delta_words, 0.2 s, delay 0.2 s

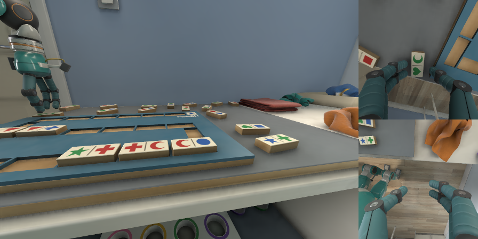R 411 -91 114, 0 100 -1, 96 0 27, 44, tips 0 -31 146, 12 30 146, -12 30 147. L -419 69 371, -1 100 -1, 42 -1 -91, 44, tips 0 31 146, 12 -30 147, -12 -30 147. Base. Head 6 17. Camera 126, 0 30 95, 100 0 0

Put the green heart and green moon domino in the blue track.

R right 0 open 1t500500500i500501500m500500500 L down 5 tipaway 0 close 1t500500500i500500500m500500500 E500500
